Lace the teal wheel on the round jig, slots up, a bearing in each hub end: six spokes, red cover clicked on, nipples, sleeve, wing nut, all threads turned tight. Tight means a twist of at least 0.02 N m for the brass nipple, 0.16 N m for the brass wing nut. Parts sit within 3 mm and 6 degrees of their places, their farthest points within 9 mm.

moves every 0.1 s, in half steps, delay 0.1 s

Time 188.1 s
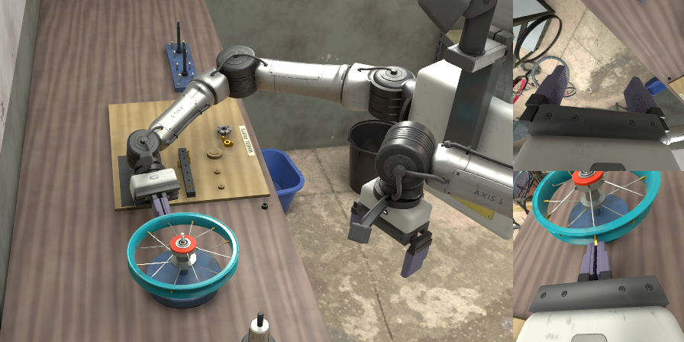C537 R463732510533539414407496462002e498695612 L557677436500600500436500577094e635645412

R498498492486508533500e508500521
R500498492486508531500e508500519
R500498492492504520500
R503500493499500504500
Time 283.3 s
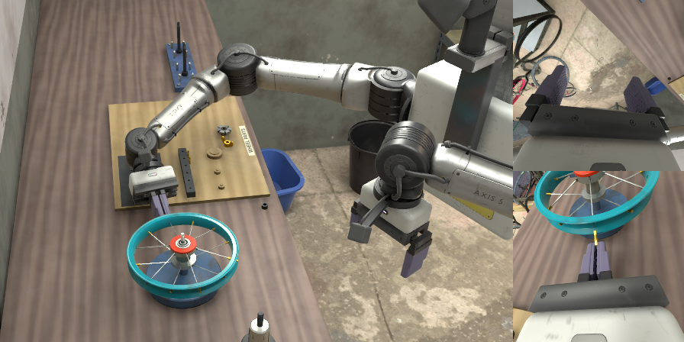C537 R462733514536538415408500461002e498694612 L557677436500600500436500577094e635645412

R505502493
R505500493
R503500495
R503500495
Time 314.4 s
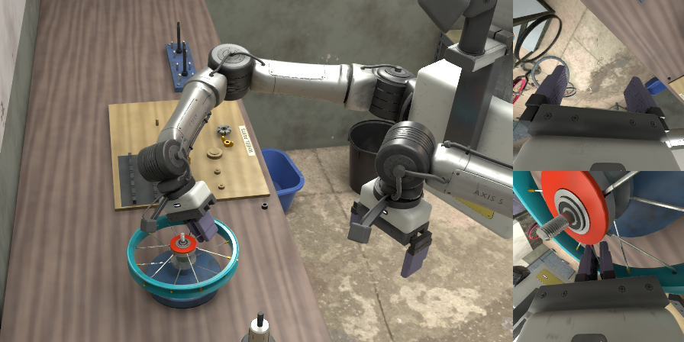C537 R486728498531594490420532552008e493676581 L557677436500600500436500577094e635645412

R493502503568526589500
R493498503566526589500
R493496505563524583500e539432385
R495494505552520569500e539452395
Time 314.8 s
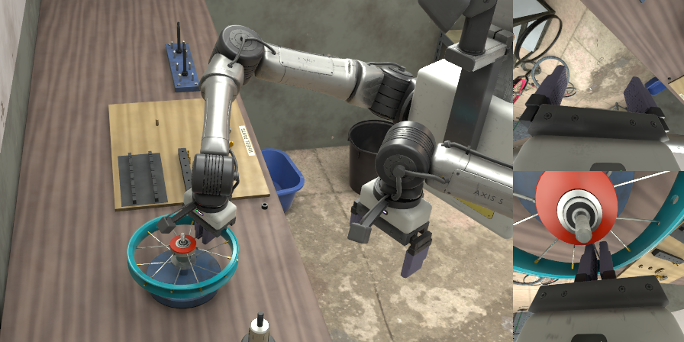C537 R485728498480594529431466563008e499659562 L557677436500600500436500577094e635645412

R496494503539516554492
R498498502522510530500
hold
hold
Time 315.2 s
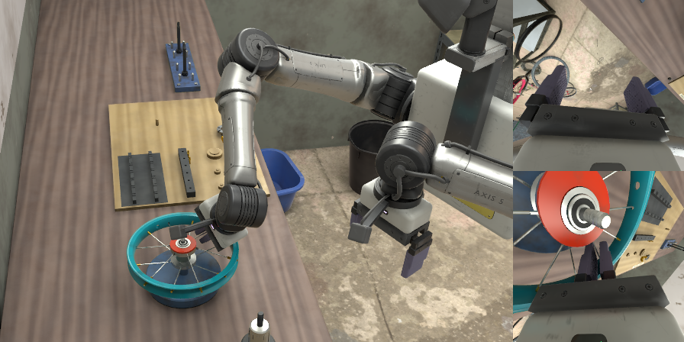C537 R484727499461579547448439559003e503656551 L557677436500600500436500577094e635645412

hold
hold
R502500500497498493500
R502504498472488463500
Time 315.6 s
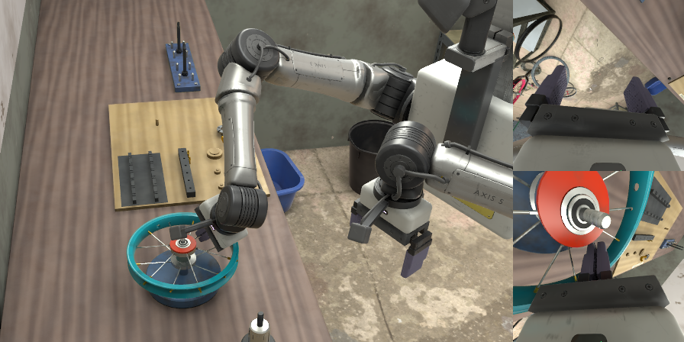C537 R485727499464582545444443560002e503656551 L558677435500600500436500577094e635645412

R504506497447480429500
R506506499432474411500
R507502497429472406500
R509500494426472404500
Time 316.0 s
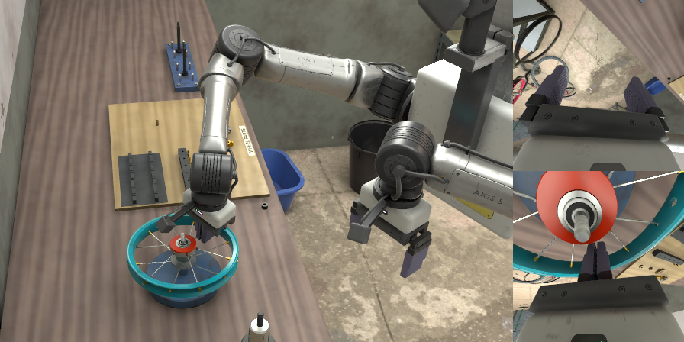C537 R486728498510599505420505559002e495667575 L557677436500600500436500577094e635645412

R507498495429474410510e484592566
R504498499449482437507
R502498500474492468500
R500502500503502504500
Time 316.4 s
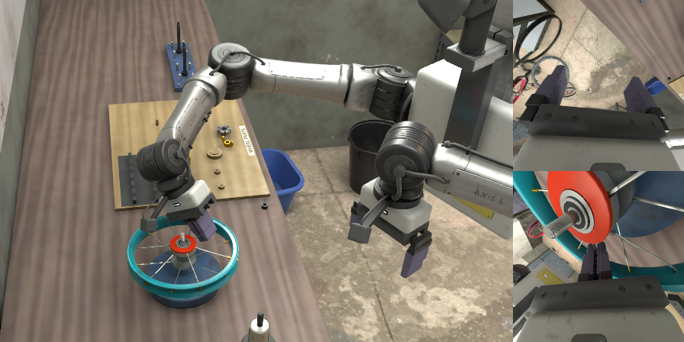C537 R487728497554581476428559537009e493681583 L557677436500600500436500577094e635645412

R498502500527510532500
R496502501549518562500
R494502503563524583500
R493500503571526592500e528402405
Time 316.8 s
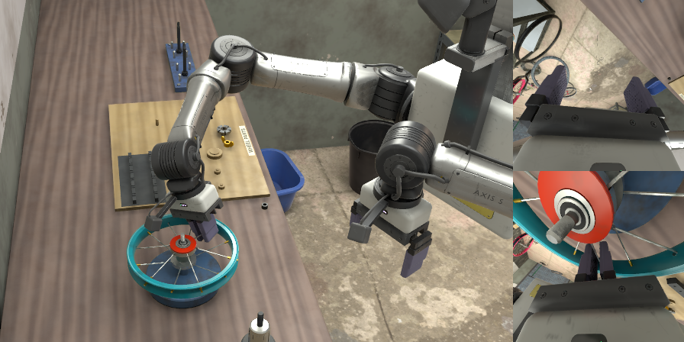C537 R486728498518598499419515557008e494669577 L557677436500600500436500577094e635645412

R493498505571528592500
R493496505563524583500
R494494503550518568492
R496496503530512541500
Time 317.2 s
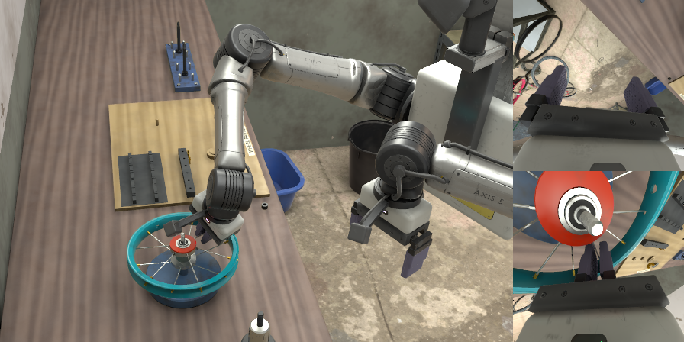C537 R484728499463581545445442560008e502656554 L558677436500600500436500577094e635645412

hold
hold
R500502500497498493500
R504504497472488463500
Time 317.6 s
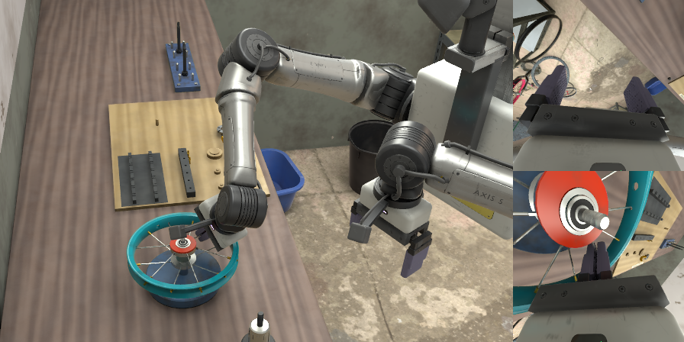C537 R484727499463580547446440559002e503656551 L557677436500600500436500577094e635645412

R506506497447478429500
R506504499432474411500
R507502497429474406500e464578619
R509500494426472404500e474592595
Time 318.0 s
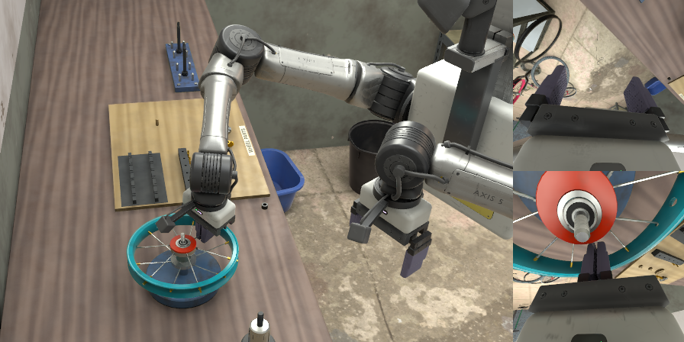C537 R486728498519598499419516557002e495667574 L557677436500600500436500577094e635645412

R509500494429474410510e482598565
R504498497449482437507e490574534
R502498500476492470500
R500502500505502505500
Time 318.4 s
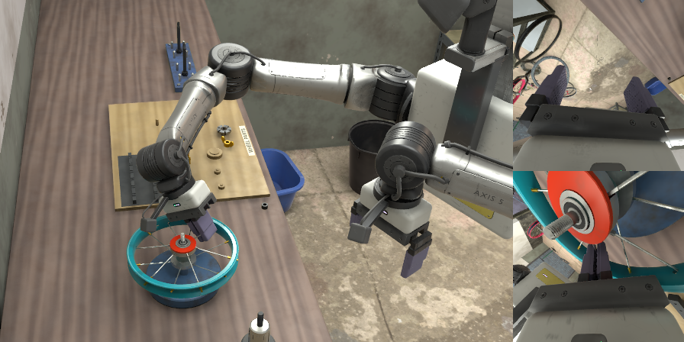C537 R487727497554581476428558538008e493681583 L557677436500600500436500577094e635644412

R498504500527512535500
R496502501549518564500
R494502503565524583500e520404433
R493500505571526594500
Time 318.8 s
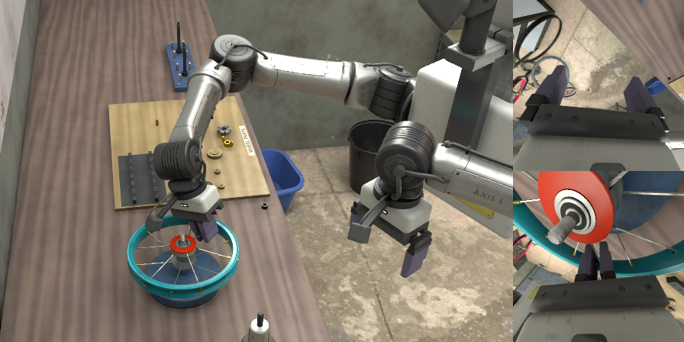C537 R486728498516599501420513558008e495668576 L557677436500600500436500577094e635645412

R493496505569526593500
R495496505558522578500
R496496503544518559492
R496498503527510535500
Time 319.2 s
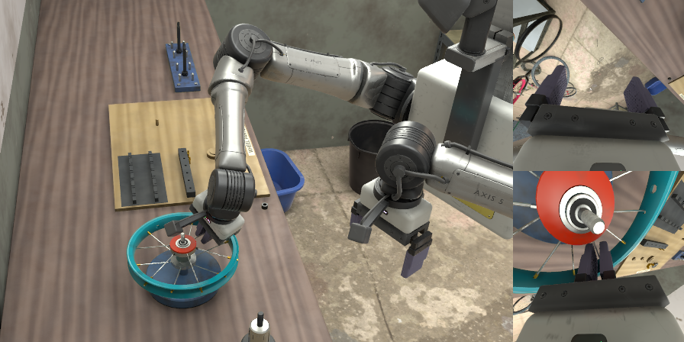C537 R485728499467585542441447561008e502657555 L558677436500600500436500577094e635645412

R498496500514504518500
R498498502
hold
hold
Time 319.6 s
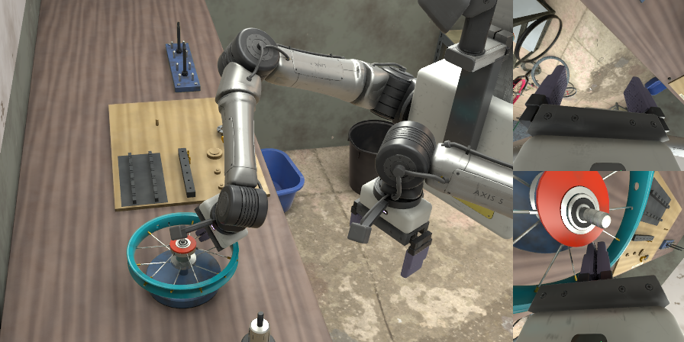C537 R484727499461579547447439559002e503656551 L557677436500600500436500577094e635645412

hold
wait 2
R502504498472490463505e480508557
R505506495445480427500
R506504497431474407500
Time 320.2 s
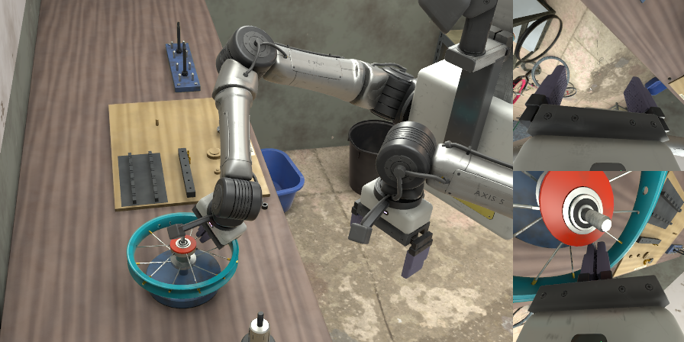C537 R485728498480593529431465563002e499658562 L558677435500600500436500577094e635645412

R507502497429472406500
R509500494426472404500
R507498495429474410500
R504498497449482437500
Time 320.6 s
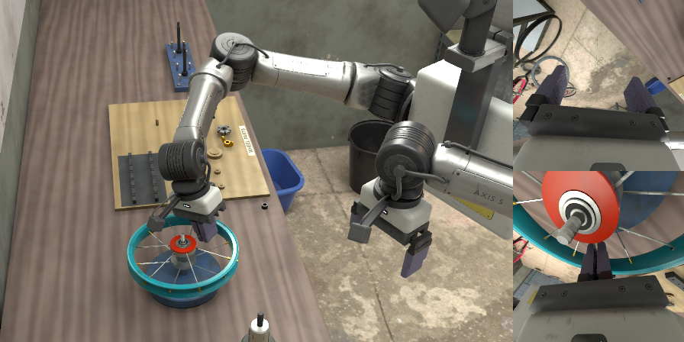C537 R487728497542589484423544546003e493677581 L557677436500600500436500577094e635645412

R502498500471492465500
hold
hold
hold
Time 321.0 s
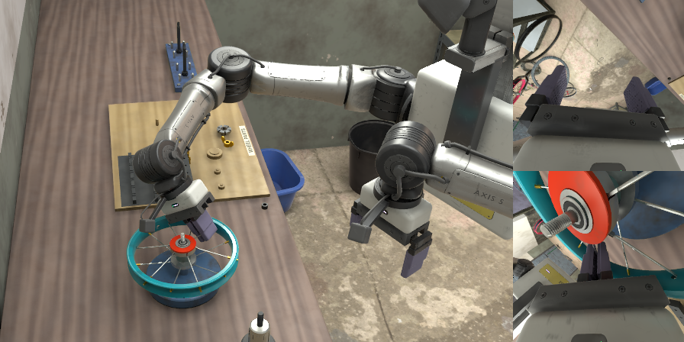C537 R487727497556579475430561536003e493682584 L557677436500600500436500577094e635645412

hold
R500500500500498498505
R500502500
R502502500500500500500
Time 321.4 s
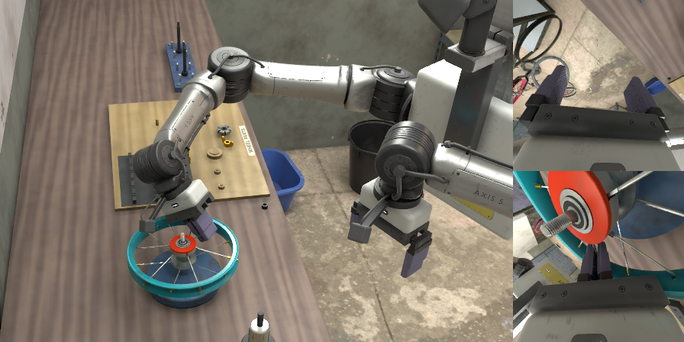C537 R487727497557579475430562536003e493682583 L557677436500600500436500577094e635645412

hold
R500500502
hold
hold
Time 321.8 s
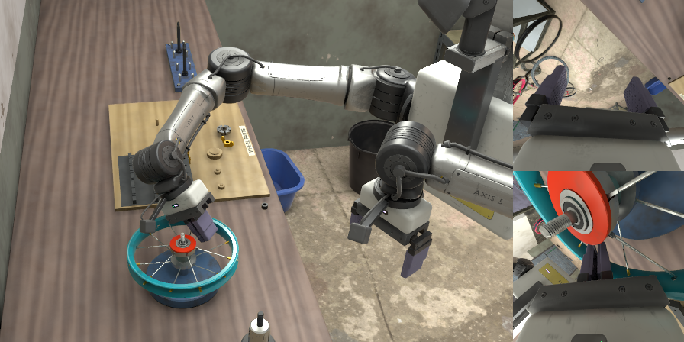C537 R487728497556579475430561536003e493682584 L557677436500600500436500577094e635645412

hold
R500502502519506525490e503466493
R498504502538514550500
R496504503552520569500
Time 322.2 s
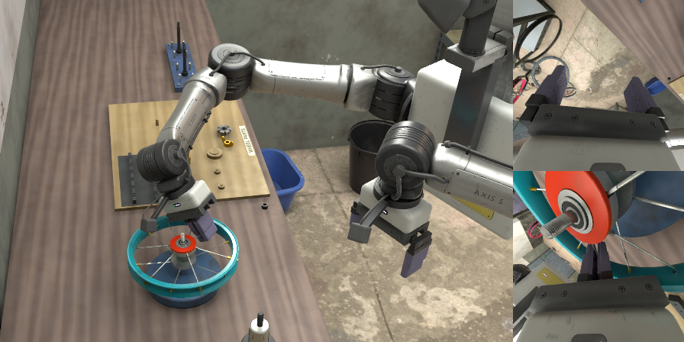C537 R486728497541590484423544546003e493676582 L557677436500600500436500577094e635645412

R495502505555522573500e517416442
R495500505547518562500
R496498503535514544510
R498500502519508523508
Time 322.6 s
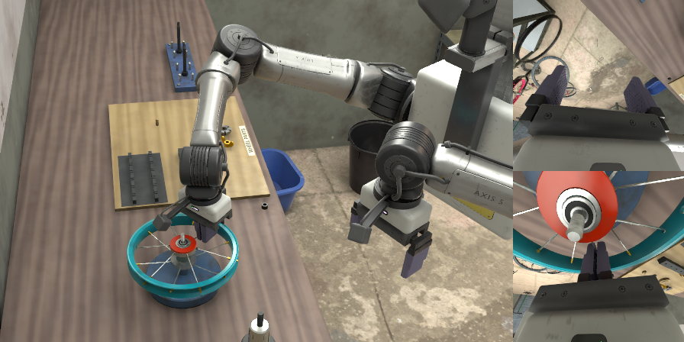C537 R485728498499599513422491562002e496663571 L557677435500600500436500577094e635645412

hold
hold
hold
hold
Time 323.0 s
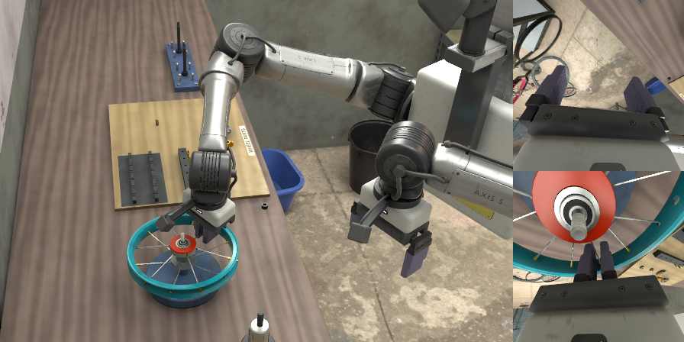C537 R485728498496599515423487563010e497662570 L557677436500600500436500577094e635645412

hold
hold
R500494500
R500488498
R497476496500496500500
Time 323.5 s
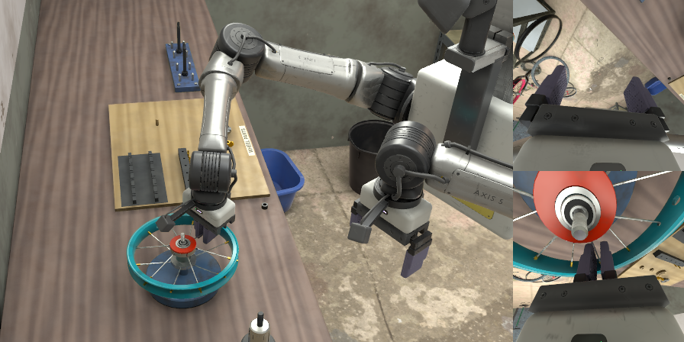C537 R485727498496599515423487563010e497662570 L557677436500600500436500577094e635645412

R496466503502490500500
R492460530503472495500
R488462563507452493500
R483472589510438490500
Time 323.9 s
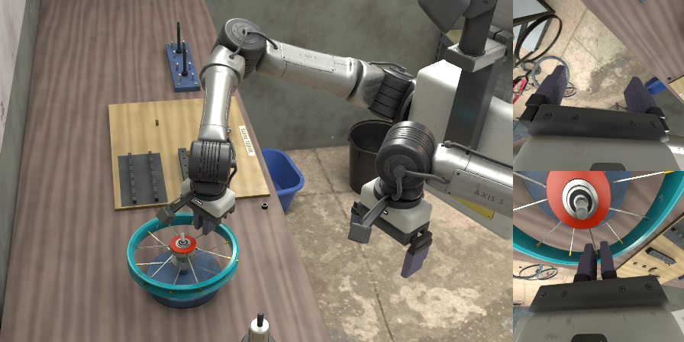C537 R484721502496599516415488552010e497659576 L557677435500600500436500577094e635645412

R481482601510434490500e501498587
R479496610513436491500e504504595
R475506615513436493500e507514600
R474516619513438495500e512524604
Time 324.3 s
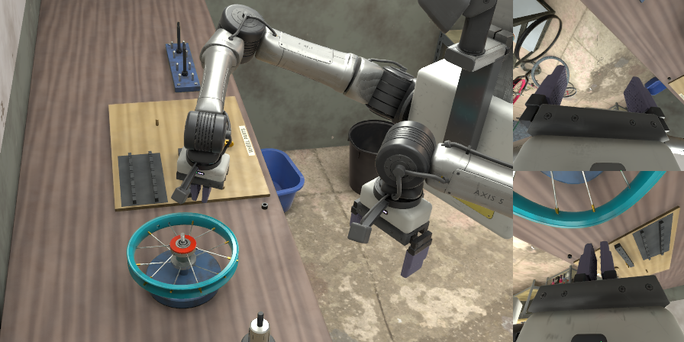C537 R480718523493597522401491507010e498660595 L557677435500600500436500577094e635645412

R475518621514438497500e519528606
R475520621514438499500e525532607
R475520621514438499500
R475518621515440501500
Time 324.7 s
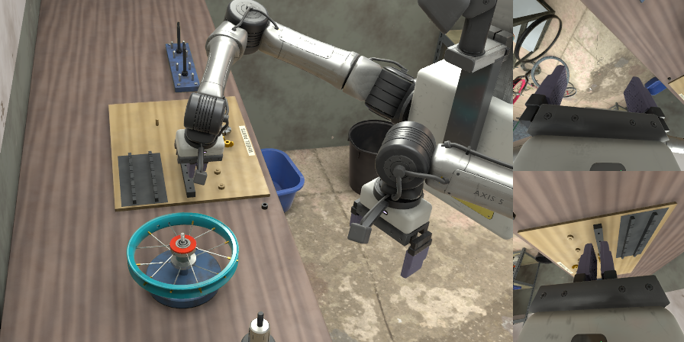C537 R475721548483595525407494463010e503667618 L557677436500600500436500577094e635645412

R474520619515440501500
R475518613513442504500
R476518605511446506500
R479514590509454506500
